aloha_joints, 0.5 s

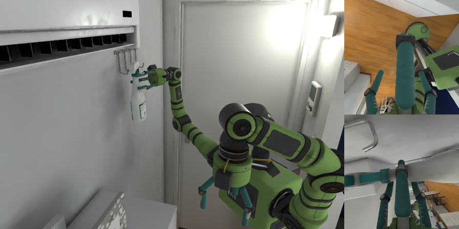R joints 150 79 -69 83 -79 82 -110, 369 -463 449, 97 26 -3, 6 -33 -94, 50. L joints 162 21 -138 61 -30 115 -155, 405 212 284, 0 0 -100, 0 -100 0, 102. Torso joints 811. Camera 747 557 707, -45 -82 -36, -88 48 1
[2.832, 0.359, -2.412, 1.070, -0.523, 2.009, -2.710, 1.00, 2.622, 1.383, -1.205, 1.441, -1.381, 1.434, -1.911, 0.49, 0.811]

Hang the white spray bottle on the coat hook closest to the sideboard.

[2.836, 0.364, -2.413, 1.077, -0.524, 2.007, -2.710, 1.00, 2.591, 1.372, -1.223, 1.397, -1.500, 1.394, -1.957, 0.40, 0.811]
